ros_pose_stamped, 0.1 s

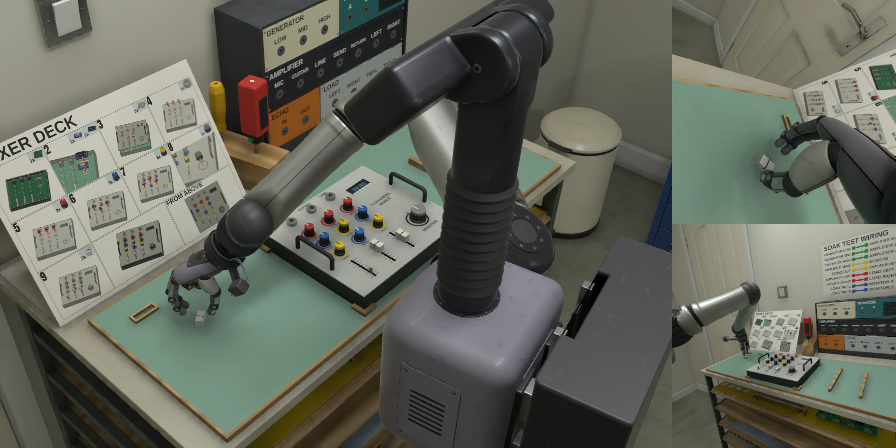R 513 -62 45, 0 0 -100, 91 42 0, 32, tips 13 17 104, 20 61 105, 5 61 105, -8 34 55. Base. Camera -165 585 970, 42 -65 -64, -84 -54 0
pose: {position: {x: 0.5131, y: -0.0621, z: 0.0454}, orientation: {x: -0.540, y: -0.842, z: 0.002, w: 0.002}}
gripper: {position: 0.0315}
thumb: {thumb_x: 0.0129, thumb_y: 0.0171, thumb_z: 0.1040}
index: {index_x: 0.0197, index_y: 0.0613, index_z: 0.1051}
middle: {middle_x: 0.0048, middle_y: 0.0611, middle_z: 0.1055}
ring: {ring_x: -0.0082, ring_y: 0.0338, ring_z: 0.0551}
base: {forward: 0.0000, left: 0.0000, turn_left: 0.000}

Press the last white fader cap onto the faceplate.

pose: {position: {x: 0.5132, y: -0.0620, z: 0.0456}, orientation: {x: -0.540, y: -0.842, z: 0.002, w: 0.002}}
gripper: {position: 0.0314}
thumb: {thumb_x: 0.0130, thumb_y: 0.0167, thumb_z: 0.1040}
index: {index_x: 0.0196, index_y: 0.0614, index_z: 0.1051}
middle: {middle_x: 0.0048, middle_y: 0.0609, middle_z: 0.1054}
ring: {ring_x: -0.0082, ring_y: 0.0338, ring_z: 0.0552}
base: {forward: 0.0000, left: -0.0001, turn_left: 0.000}
